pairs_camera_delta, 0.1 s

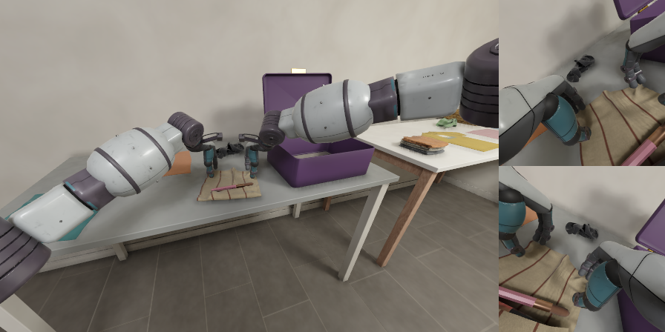R 7 17 762, -12 87 48, -19 -49 85, 42, tips 21 27 153, 30 89 155, 6 89 154. L -158 15 765, 10 86 51, 5 51 -86, 42, tips 21 -27 153, 30 -89 154, 6 -89 154. Base. Head -16 28. Camera 1212, 0 -88 -47

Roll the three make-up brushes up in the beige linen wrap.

R: position x=+0 y=+3 z=+1 grip=-1 thumb thumb_x=+0 thumb_y=+0 thumb_z=+0 index index_x=+0 index_y=+0 index_z=+0 middle middle_x=+0 middle_y=+0 middle_z=+0 | L: position x=+0 y=+3 z=+1 grip=+1 thumb thumb_x=+0 thumb_y=+0 thumb_z=+0 index index_x=+0 index_y=-1 index_z=+0 middle middle_x=+0 middle_y=+0 middle_z=+0 | base forward=+0 left=+0 turn_left=+0.0
